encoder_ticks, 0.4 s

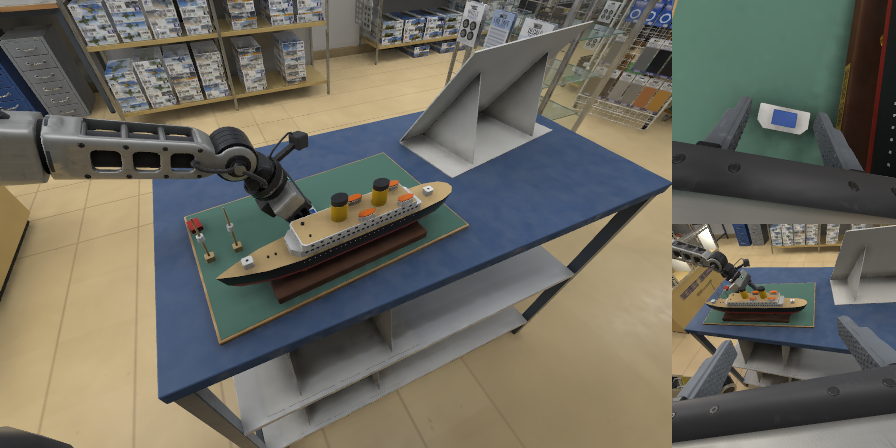R joints -2 58 51 121 -62 88 -28, 339 -323 331, 55 74 -40, 82 -57 8, 110. L joints 85 50 -106 98 -97 37 2, 523 158 31, 37 -42 -83, -75 -67 0, 68. Torso joints 390. Base. Head 13 46. Camera 118 18 444, 68 16 -72, 22 -97 0
2031,2707,2631,3430,1341,3046,1725,110,3019,2619,838,3165,943,2467,2069,68,390,0,0,2048,2196,2572

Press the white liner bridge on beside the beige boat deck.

2031,2707,2631,3430,1341,3046,1725,110,3015,2617,837,3162,940,2462,2070,28,390,0,0,2048,2195,2572
